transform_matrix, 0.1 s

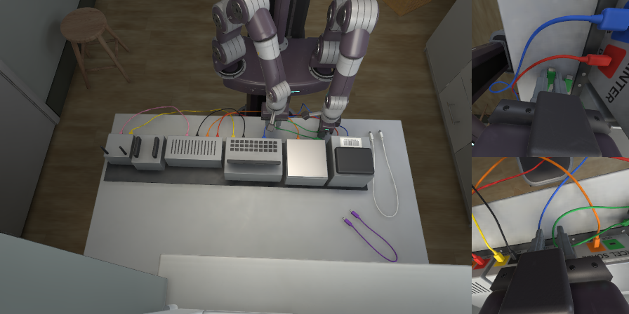R 293 -13 61, 0 1 -100, 1 100 1, 28. L 291 185 12, 0 0 -100, 99 -12 0, 15. Base. Camera 914 -105 1139, -41 -4 -91, -5 100 -2
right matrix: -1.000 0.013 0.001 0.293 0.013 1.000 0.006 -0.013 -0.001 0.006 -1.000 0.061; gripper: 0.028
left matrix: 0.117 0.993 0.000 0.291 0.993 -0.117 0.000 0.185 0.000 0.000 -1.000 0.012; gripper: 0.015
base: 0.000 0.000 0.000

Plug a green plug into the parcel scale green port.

right matrix: -0.987 0.158 0.002 0.293 0.158 0.987 0.006 -0.013 -0.001 0.006 -1.000 0.072
left matrix: 0.117 0.993 0.000 0.290 0.993 -0.117 0.000 0.185 0.000 0.000 -1.000 0.006; gripper: 0.007
